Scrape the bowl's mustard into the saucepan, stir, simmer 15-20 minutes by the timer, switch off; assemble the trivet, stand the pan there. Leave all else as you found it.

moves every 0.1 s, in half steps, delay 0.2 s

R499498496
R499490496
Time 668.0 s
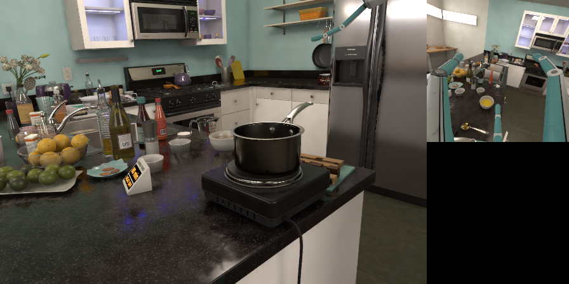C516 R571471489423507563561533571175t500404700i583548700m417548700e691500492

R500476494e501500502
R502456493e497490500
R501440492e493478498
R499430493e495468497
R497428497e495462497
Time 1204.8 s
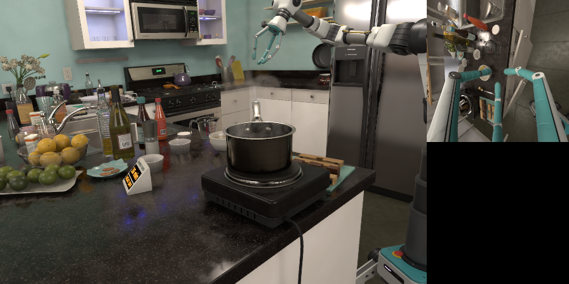C516 R553511599447582479581557513034t500476700i520512700m480512700e661485656

B486559434
B486563430
B486566426
B486568424
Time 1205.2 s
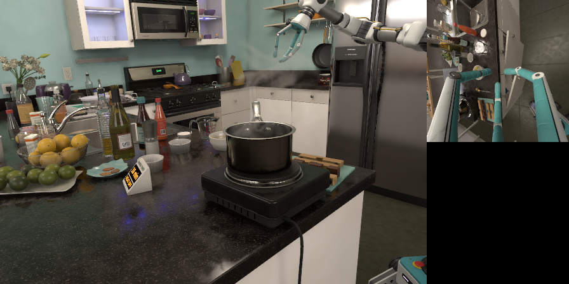C516 R580510602443582489582557498034t500476700i520512700m480512700e696485640

B485569424
B485569425
B486567427
B487563430
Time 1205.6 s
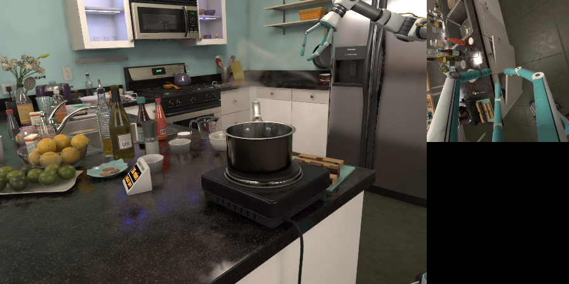C516 R611510602443582502580557479034t500476700i520512700m480512700e732485612

B487558435
R502500501 B488552442
B490545450
B491538458
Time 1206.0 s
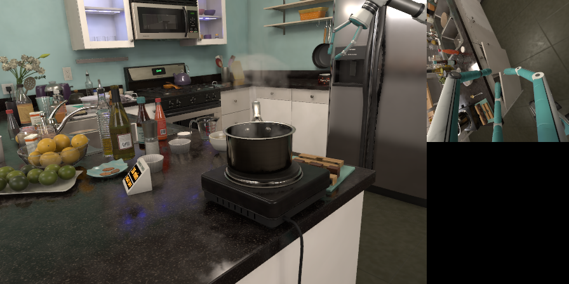C516 R637510595444582514574557465034t500476700i520512700m480512700e759485582

B493530467
B495521477
B497511487
B499505495
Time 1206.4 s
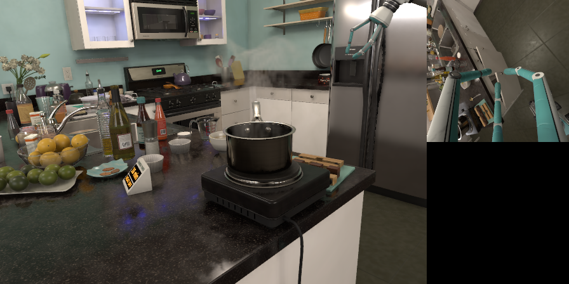C516 R650510590446582519570557457034t500476700i520512700m480512700e770486565

B500505499
B500510498
B500518496
B501525494
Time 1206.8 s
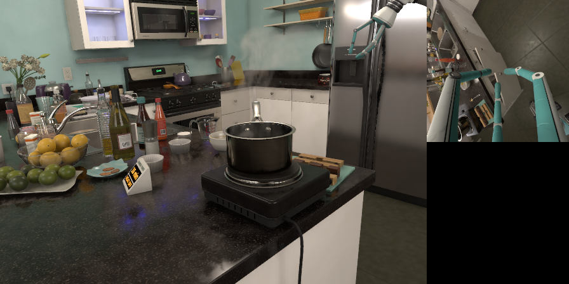C516 R651511591446582519570556456034t500476700i520512700m480512700e771486562

B501532493
B501537491
B501542489
B502545488
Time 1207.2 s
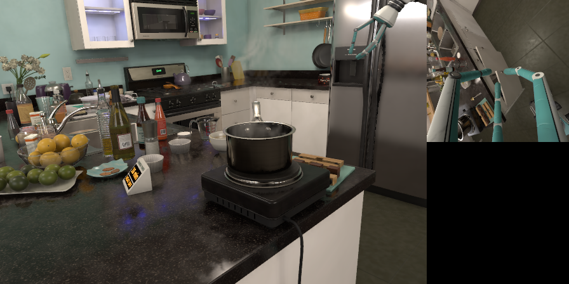C516 R647510580446582521569557455034t500476700i520512700m480512700e765485550

B502550487
B502555486
B502559485
B502563484
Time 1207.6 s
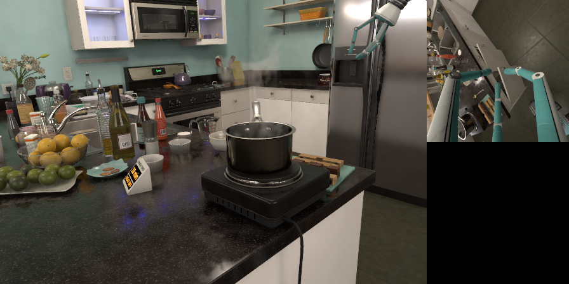C516 R640510565447582523567557452034t500476700i520512700m480512700e758485531

B502567483
B503570482
B503572481
B503573481
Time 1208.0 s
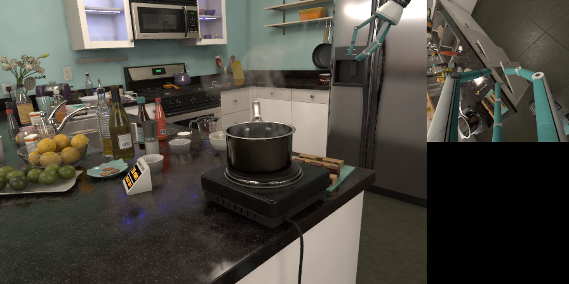C516 R631510546448582525565557449034t500476700i520512700m480512700e747485506

B503574481
B503575481
B503575481
B503574481
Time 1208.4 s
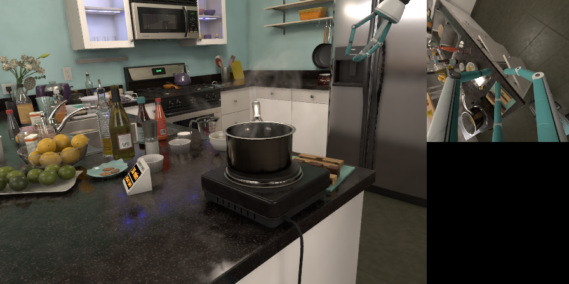C516 R619510525450582528562557445034t500476700i520512700m480512700e733485479

B503573481
B502572482
B502570482
B503567483
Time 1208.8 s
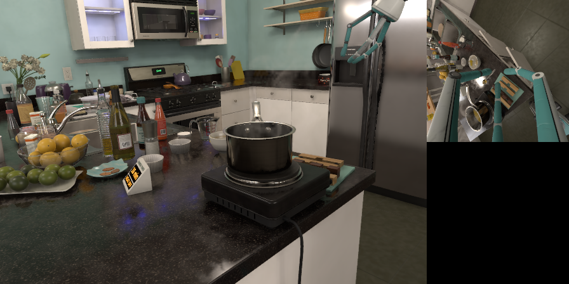C516 R607510505452582531558557442034t500476700i520512700m480512700e718485452

B503564484
B502561484
B502557485
B502552487
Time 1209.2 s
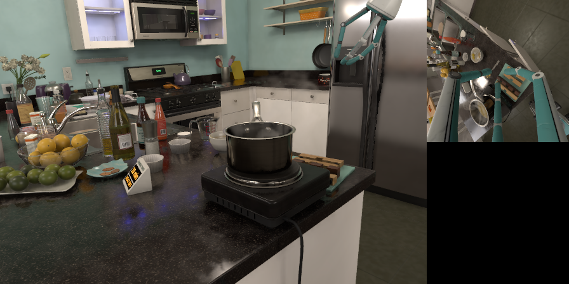C516 R595510488453582533556556439034t500476700i520512700m480512700e703485430

B501547488
B501542489
B501537490
B501531492
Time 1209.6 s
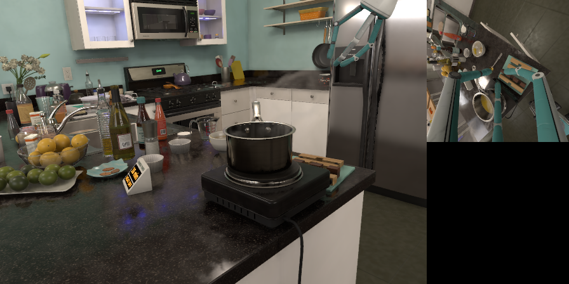C516 R585510475455582535553557437034t500476700i520512700m480512700e692486413

B501525494
B501519495
B500513497
B500507498
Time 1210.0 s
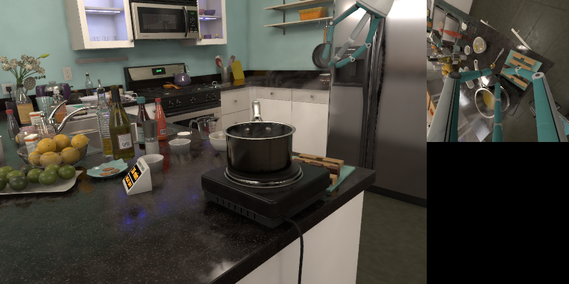C516 R580510469455582536552557436034t500476700i520512700m480512700e685486405

hold
hold
hold
hold
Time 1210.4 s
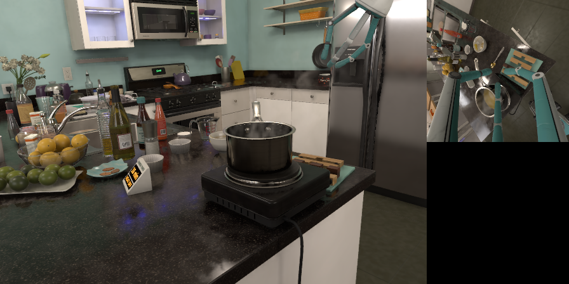C516 R579510468455582536552557436034t500476700i520512700m480512700e684486403

hold
R496496494
E510505
E533515
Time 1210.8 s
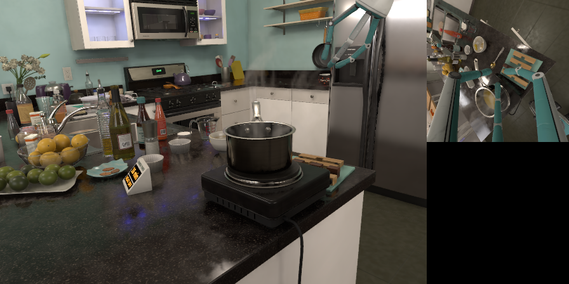C516 R579510468455582536552557436034t500476700i520512700m480512700e684485403

E559528
E573534
E564530
hold
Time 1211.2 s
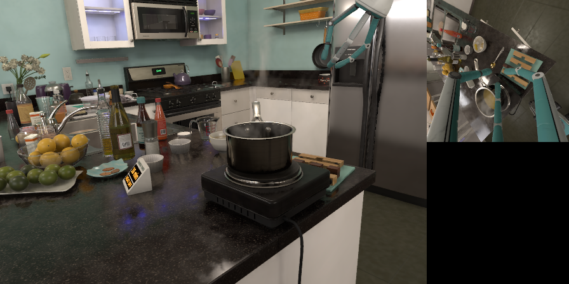C516 R579510468455582536552557436034t500476700i520512700m480512700e684485403

hold
hold
hold
hold
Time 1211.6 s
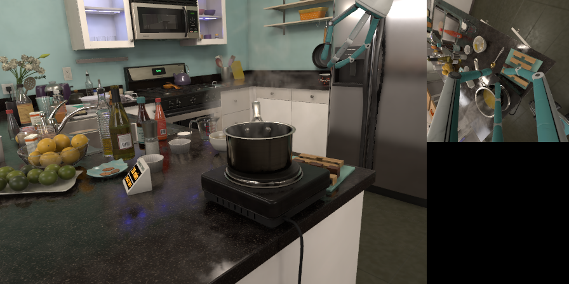C516 R579510468455582536552557436034t500476700i520512700m480512700e684485403

hold
hold
hold
R494496493499498502500
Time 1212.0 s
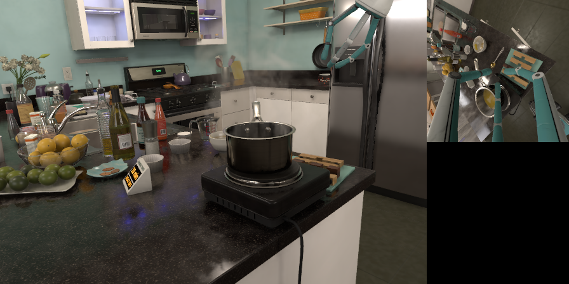C516 R579510468455582536552557436034t500476700i520512700m480512700e684485403

R486496488500496506500
R476494480498492510500
R464490473498486516500
R452486464496482522500
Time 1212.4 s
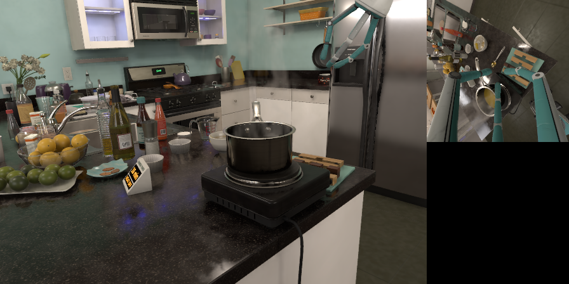C516 R577510467453581535551558436034t500476700i520512700m480512700e684486403

R442482457495480528500
R436472451492478536500
R431462447492478542500
R428448443491478548500
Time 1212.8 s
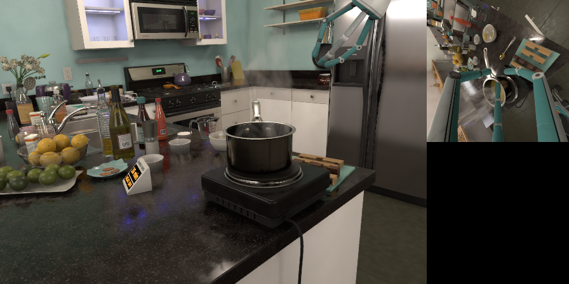C516 R568507461439574527550563440034t500476700i520512700m480512700e685488403

R429438446491480555500
R435424452489484560500
R445410465487492564500
R457400483486500568500
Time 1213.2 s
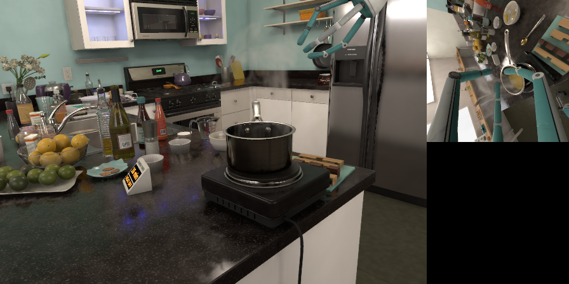C516 R555497452418555515537572441034t500476700i520512700m480512700e687491401

R474396505483508571500
R494398532479518569500
R515406560473530567500
R534420587466540564500
